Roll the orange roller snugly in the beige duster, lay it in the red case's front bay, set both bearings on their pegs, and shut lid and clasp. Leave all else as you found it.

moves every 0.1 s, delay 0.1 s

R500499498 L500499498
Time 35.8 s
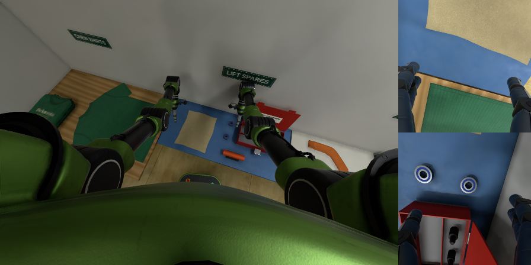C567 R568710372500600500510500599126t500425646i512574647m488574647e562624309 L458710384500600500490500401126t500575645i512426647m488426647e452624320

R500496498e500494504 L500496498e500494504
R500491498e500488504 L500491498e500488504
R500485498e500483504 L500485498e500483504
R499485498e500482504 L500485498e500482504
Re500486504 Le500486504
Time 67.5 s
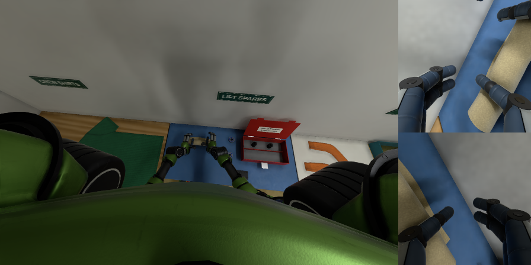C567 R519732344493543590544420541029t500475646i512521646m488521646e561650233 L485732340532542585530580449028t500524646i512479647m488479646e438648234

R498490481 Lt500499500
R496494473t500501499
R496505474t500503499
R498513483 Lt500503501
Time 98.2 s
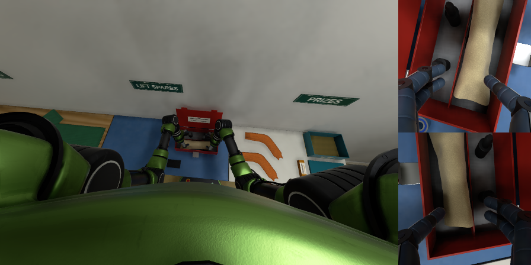C567 R519723329471593523509479597058t500462645i512537647m488537646e554651250 L477725335536592516511512401057t500538645i512463647m488463647e446651260

R566491491506502485500 L487499504495475501500
R568491490506502485500 L486500503494475501500
R567491490506502484500 L486499504494475500500
R565491491506502484500 L486500505495476500500
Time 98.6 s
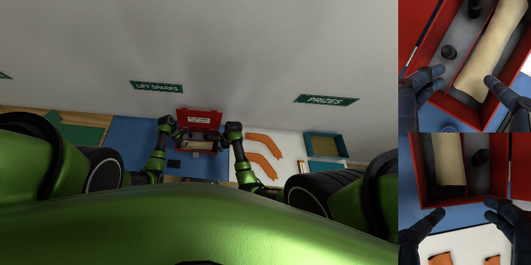C567 R538720327484595529507472596058t500462645i512537647m488537646e556651243 L474724336531593519535507407057t500538645i512463647m488463647e446651258

R560492492505501485500 L486500506495476500500
R551493493504501488500 L486500506495476501500
R537495494503501492500 L486499505495475501500
R522497496502501495500 L486499505495475500500
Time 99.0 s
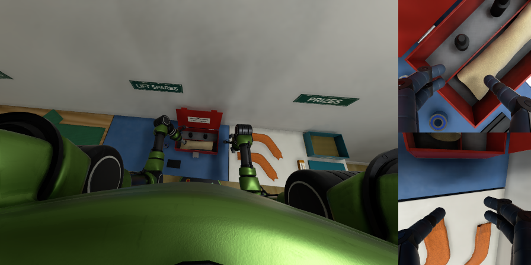C567 R561718325501594535503465594058t500462645i512537647m488537646e555650235 L468725339524595521562501422057t500538645i512463647m488463647e446651257

L486499505495475500500
L486500505494476500500
L486500505494476501500
L486500505494476501500
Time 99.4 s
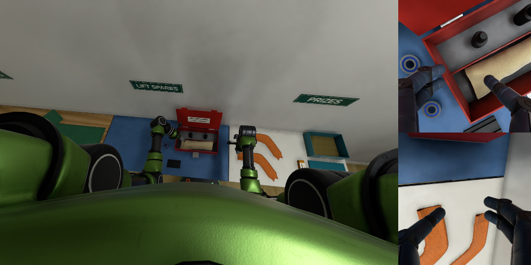C567 R564717324504593536503464593058t500462645i512537647m488537646e555650235 L463725341518596520582497443057t500538645i512463647m488463647e445651256

L486499505495475501500
L487499505495475500500
L487499505495475500500
L487500505495476500500
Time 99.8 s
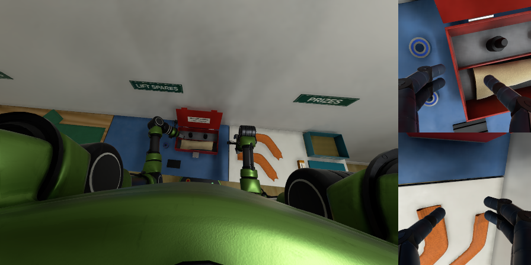C567 R564717324504593536503464593058t500462645i512537647m488537646e555650235 L459725342512598518594495465057t500538645i512463647m488463647e446651255

L487500506495476501500
L488500506495476501500
L489500506495475501500
L490501505495475500500
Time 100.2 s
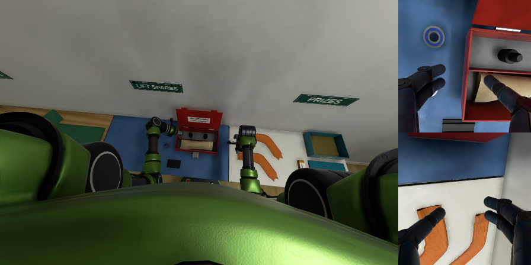C567 R564717324504593536503464593058t500462645i512537647m488537646e555650235 L454725345507599514600494496057t500538645i512463647m488463647e446651254

L491501504495476500500
L492502504495476500500
L493502505495476501500
L493502506494475501500
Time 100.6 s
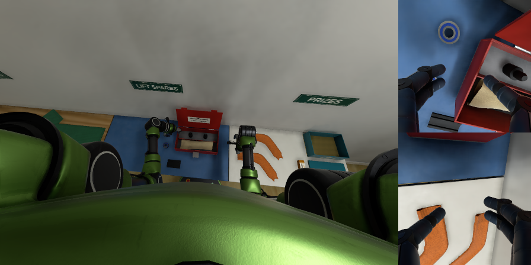C567 R564717324504593536503464593058t500462645i512537647m488537646e555650235 L451726347503600509597495525057t500538645i512463647m488463647e446651254

L489507513495476501500
L481516524495477500500
L478523533496479500500
L482527535496482500500
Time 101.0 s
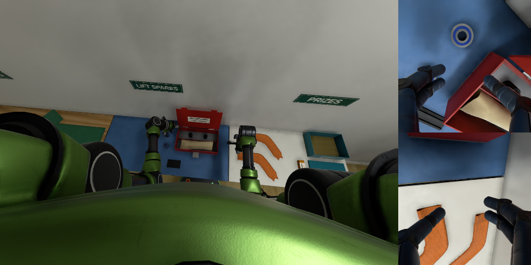C567 R564717324504593536503464593058t500462645i512537647m488537646e554650235 L447729352501600503586498550057t500538645i512463647m488463647e444651261

L489522528497487501500
L495513516
hold
hold
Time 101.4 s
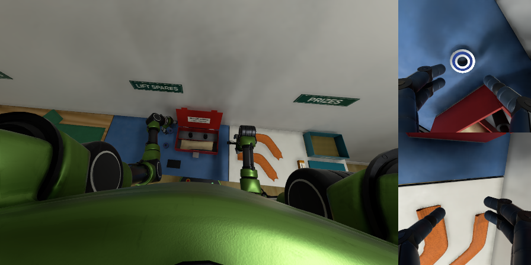C567 R564717324504593536503464593058t500462645i512537647m488537646e555650234 L443736360500600499579500562057t500538645i512463647m488463647e443650269

hold
hold
R500500500
L500500500
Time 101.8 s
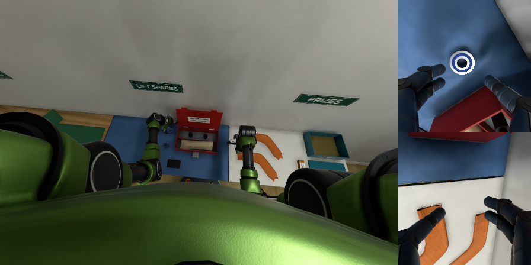C567 R564717324504593536503464593058t500462645i512537647m488537646e555650235 L443736361500600500578500562057t500538645i512463647m488463647e443650270

L498504501t500502500i500498500m500498500
L494512502
L491518502t500502500i500498500
L492520502
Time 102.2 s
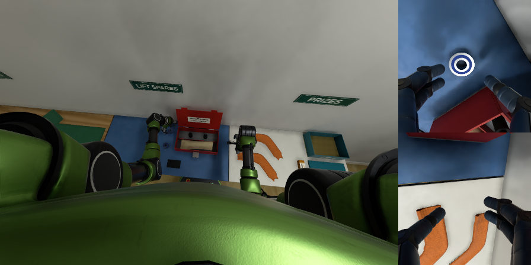C567 R564717324504593536503464593058t500462645i512537647m488537646e555650235 L442738361500600500578500562060t500539645i512462647m488462647e442649272

L495519502
L498519500
L499515499
hold
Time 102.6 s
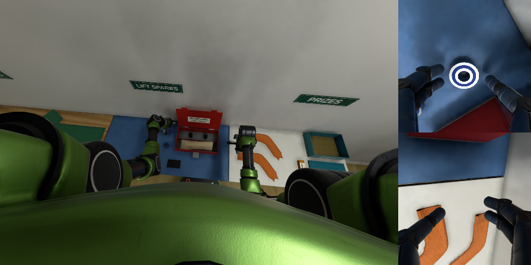C567 R564717324504593536503464593058t500462645i512537647m488537646e555650235 L441744362500600500578500562061t500540645i512461647m488462647e442648276

L500503499
hold
hold
hold
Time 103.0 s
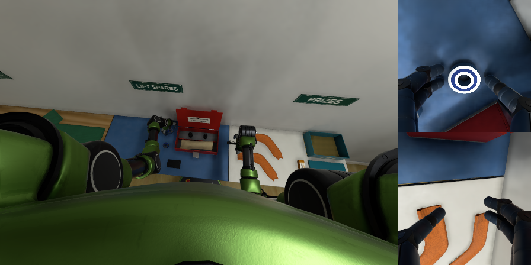C567 R564717324504593536503464593058t500462645i512537647m488537646e555650235 L440746362500600500578500562061t500540645i512461647m488461647e441648277

Lt500496500i500504500m500504500
Lt500488500i500512500m500512500
Lt500488500
Lt500489500i500511500m500511500
Lt500495499i500504499m500504499
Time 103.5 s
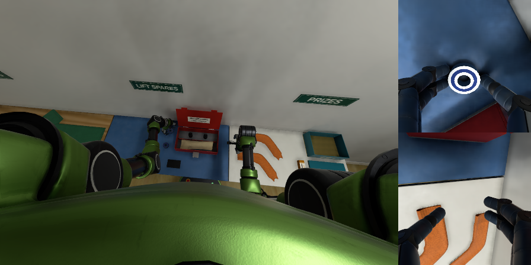C567 R564717324504593536503464593058t500462645i512537647m488537646e555650235 L440746362500600500578500562041t500530646i512472647m488471647e441648277

Lt500492497i500505498m500506498
Lt500488496i500508497m500509497
Li500508498m500509498
Lt500488497i500509498m500511498
hold
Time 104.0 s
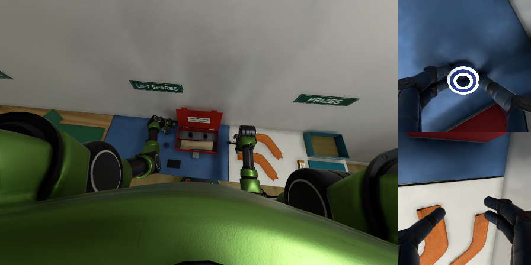C567 R564717324504593536503464593058t500462645i512537647m488537646e555650235 L440746362500600500578500562039t500528644i512472646m488471646e441648277

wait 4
L500498499
L501486498
L501474498
L502467497501503500500
L503468495501507500500
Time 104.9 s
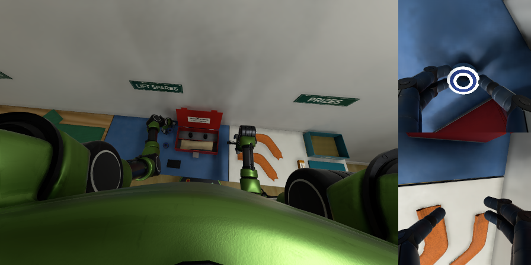C567 R564717324504593536503464593058t500462645i512537647m488537646e555650234 L441740361500600500579500562039t500528644i512472646m488471646e442649273

L504474494500514500500
L504479494500519500500
L505483493500523500500
L505483492500524500500
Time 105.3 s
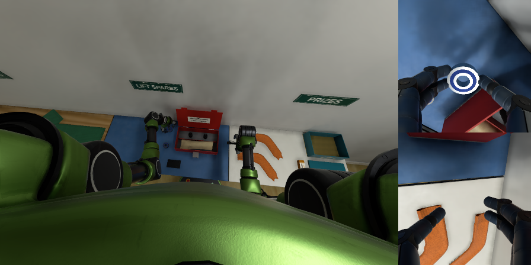C567 R564717324504593536503464593058t500462645i512537647m488537646e555650235 L442733360500600501589500546039t500528644i512472646m488471646e442649271

L506483490500525500500
L506483490501525500500
L507484489501525500500
L507484490500525500500
